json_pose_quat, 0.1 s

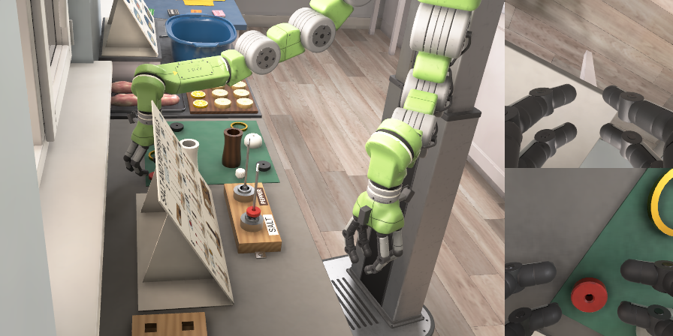R 658 -122 21, -1 0 -100, -92 -40 1, 46, tips 18 -31 131, 18 31 131, -18 30 130, -18 -30 130. L 384 502 144, 0 0 -100, -26 97 0, 21, tips 18 18 147, 18 -18 147, -18 -18 146, -18 18 147. Base. Camera 994 1253 887, -36 -78 -51, -92 37 8
{"right": {"position": [0.658, -0.122, 0.021], "rotation": [0.003, 0.837, -0.546, -0.002], "gripper": 0.046, "thumb": [0.018, -0.031, 0.131], "index": [0.018, 0.031, 0.131], "middle": [-0.018, 0.030, 0.130], "ring": [-0.018, -0.030, 0.130]}, "left": {"position": [0.384, 0.502, 0.144], "rotation": [0.002, 0.132, -0.991, -0.001], "gripper": 0.021, "thumb": [0.018, 0.018, 0.147], "index": [0.018, -0.018, 0.147], "middle": [-0.018, -0.018, 0.146], "ring": [-0.018, 0.018, 0.147]}, "base": [0.000, 0.000, 0.000]}

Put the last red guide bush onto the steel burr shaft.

{"right": {"position": [0.659, -0.123, 0.001], "rotation": [0.003, 0.837, -0.547, -0.002], "thumb": [0.018, -0.031, 0.130], "index": [0.018, 0.032, 0.131], "ring": [-0.018, -0.029, 0.130]}, "left": {"index": [0.018, -0.019, 0.146], "middle": [-0.018, -0.017, 0.146]}}
